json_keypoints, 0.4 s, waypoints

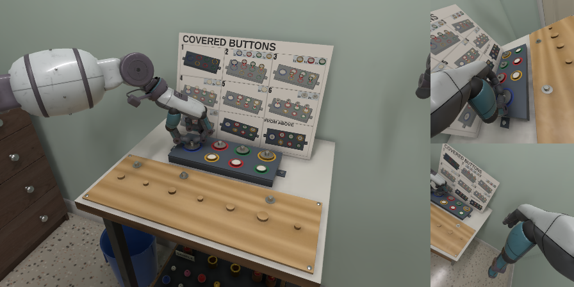R 660 -413 327, 0 0 -100, 100 0 0, 119, tips 21 -14 152, 30 130 154, 6 130 155. L 912 36 27, 3 -7 -100, -44 90 -8, 0, tips 24 -43 132, 28 -69 135, 9 -55 78. Camera 283 -259 486, 78 28 -55, 33 -94 -1
{"right": {"points": [659.9, -412.8, 447.0, 590.8, -412.8, 326.8, 729.8, -412.8, 327.2], "thumb": [21.3, -13.6, 151.9], "index": [30.0, 129.6, 153.6], "middle": [5.7, 130.3, 154.5]}, "left": {"points": [908.3, 43.7, 146.2, 907.8, 44.5, 25.8, 916.5, 26.5, 27.3], "thumb": [23.9, -43.3, 132.4], "index": [27.8, -69.2, 135.1], "middle": [9.0, -55.4, 78.4]}}

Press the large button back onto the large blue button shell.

{"right": {"points": [662.7, -413.1, 445.3, 593.3, -413.1, 325.3, 732.3, -413.2, 325.3]}, "left": {"points": [908.0, 43.8, 120.8, 907.2, 45.0, 0.4, 915.9, 27.0, 1.9], "thumb": [26.6, -62.3, 124.0], "index": [31.0, -51.3, 125.3], "middle": [8.9, -55.4, 78.2]}}
